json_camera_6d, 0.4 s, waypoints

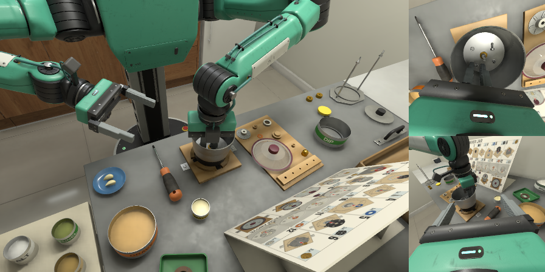R -149 -40 523, 92 38 8, -23 71 -66, 110. L 11 36 613, -6 67 74, 100 -2 9, 15. Base. Camera 550, 6 -67 -74
{"right": {"position": [-0.149, -0.040, 0.523], "rotation": [0.307, -0.595, -0.743, -0.233, 0.710, -0.665], "gripper": 0.110}, "left": {"position": [0.011, 0.036, 0.613], "rotation": [-0.074, -0.740, 0.668, 0.996, -0.016, 0.093], "gripper": 0.015}, "base": [0.000, 0.000, 0.000]}

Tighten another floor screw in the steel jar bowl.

{"right": {"position": [-0.149, -0.040, 0.524], "rotation": [0.308, -0.595, -0.743, -0.233, 0.709, -0.665], "gripper": 0.110}, "left": {"position": [0.010, 0.045, 0.620], "rotation": [-0.186, -0.734, 0.653, 0.981, -0.100, 0.167], "gripper": 0.015}, "base": [0.000, 0.000, 0.000]}
